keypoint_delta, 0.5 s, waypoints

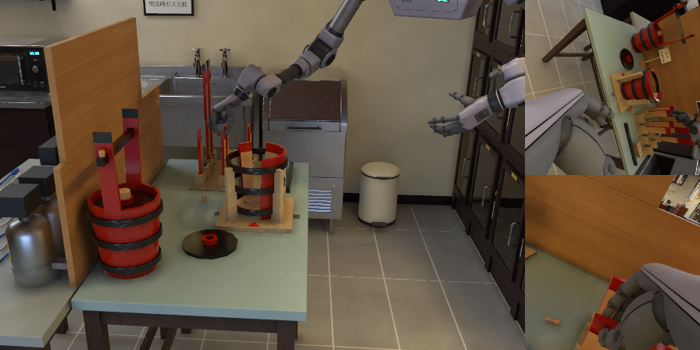R -143 588 1918, -2 97 -26, -100 0 8, 12, tips 15 33 125, 22 60 126, 5 60 126, -11 40 66, -27 37 59. L 543 432 1646, -59 8 81, 56 -67 48, 96, tips 15 12 123, 26 -105 124, 5 -106 125, -16 -106 122, -40 -102 103. Base. Camera 795, 0 37 93, 100 0 0

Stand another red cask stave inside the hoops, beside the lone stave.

R500500500488500502512500500t502518495i499489497m500490497r500500499l500500499 L500500500t500500500i500500500m500500500 B500500500
